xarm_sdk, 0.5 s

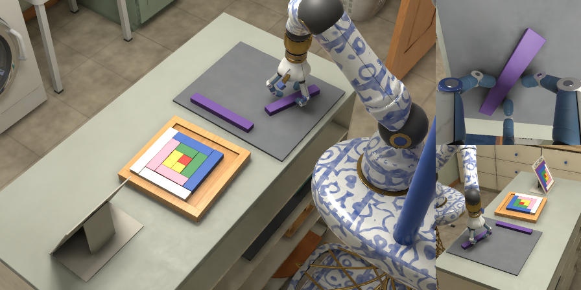R 433 -127 27, 0 0 -100, 94 -35 0, 48, tips 0 -32 133, 28 16 132, -27 16 132. Base. Camera -225 1037 1315, 41 -51 -75, -79 -62 -1
arm.set_servo_cartesian([432.9, -127.2, 26.6, 179.8, 0.0, 69.4])
arm.set_gripper_position(286)
arm.move_thumb(0.0, -31.7, 132.7)
arm.move_index(28.0, 16.1, 132.3)
arm.move_middle(-27.4, 16.0, 132.4)
base.move(0.0, 0.0, 0.0)

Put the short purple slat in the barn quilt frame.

arm.set_servo_cartesian([432.5, -127.6, 22.3, 179.7, -0.1, 69.4])
arm.set_gripper_position(210)
arm.move_thumb(0.0, -24.2, 132.7)
arm.move_index(20.5, 11.6, 132.3)
arm.move_middle(-20.4, 11.5, 132.4)
